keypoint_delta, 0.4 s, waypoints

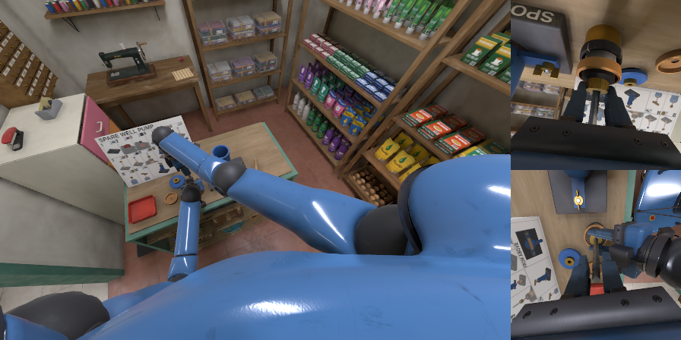R -320 669 415, 0 100 0, 53 0 -85, 22. L -321 789 416, -29 71 64, -91 0 -41, 31. Base. Camera 901, 0 85 53, 100 0 0

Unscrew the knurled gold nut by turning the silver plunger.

R500500499498500478504500524 L501500500529501512473501486 B500499500
